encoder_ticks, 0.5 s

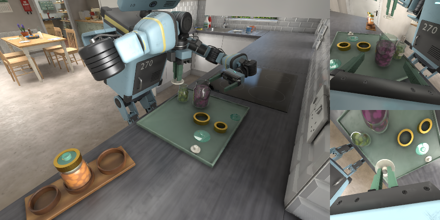R joints 120 37 -78 120 -73 101 15, 374 -129 1107, -1 0 -100, 94 -33 -1, 14. L joints 78 36 -57 77 -44 86 -83, 477 102 1011, -44 -86 -27, -89 45 1, 110. Torso joints 457. Base. Camera 742 -659 1381, -53 63 -57, 78 63 -2
3416,2466,1155,3415,1214,3193,2224,14,2931,2452,1396,2927,1546,3025,1103,110,457,0,0,2048

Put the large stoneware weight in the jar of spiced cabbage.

3408,2264,1111,3233,1158,3158,2290,10,2929,2452,1395,2925,1546,3024,1102,110,458,0,0,2048
